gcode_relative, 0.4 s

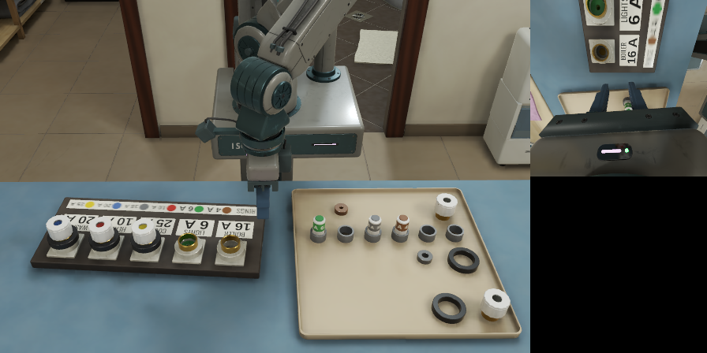R 491 -13 111, 1 -1 -100, -100 -1 -1, 35. Base. Camera 1145 -11 710, -77 0 -64, 1 100 -1

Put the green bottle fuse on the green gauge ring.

G91 G1 X-15.2 Y77.1 Z-13.7 A0.1 B-0.1 C12.6 S34.9
